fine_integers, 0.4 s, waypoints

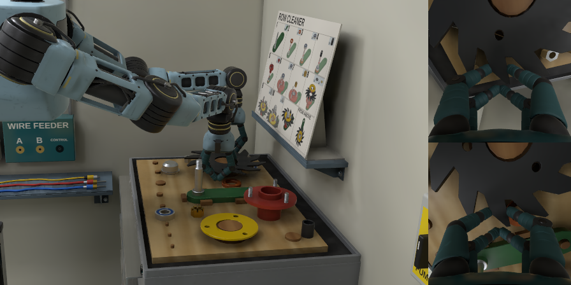R 507 125 48, 4 15 -99, 96 -27 0, 19, tips 18 -18 130, 19 17 131, -19 5 126, -19 -5 126. L 591 339 52, -2 -6 -100, -96 26 0, 19, tips 19 17 130, 19 -18 131, -19 -5 126, -19 5 126. Base. Camera 217 -1198 563, 19 93 -30, 98 -19 4
50720,12537,4814,-24199,-18386,-1927,1880,1779,-1799,13018,1857,1701,13087,-1857,473,12585,-1857,-546,12611,59076,33926,5195,18750,-24557,597,1876,1912,1692,12974,1857,-1804,13088,-1857,-511,12619,-1857,510,12617,0,0,0

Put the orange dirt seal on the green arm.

50365,10814,8949,-23682,-19003,-1866,387,1832,650,11861,1857,-1795,11032,-1857,-1438,11323,-1857,1402,11380,57556,32669,9340,19241,-24101,736,394,1876,-583,11923,1957,1796,10988,-1857,1490,11378,-1857,-1490,11377,-2,-3,1
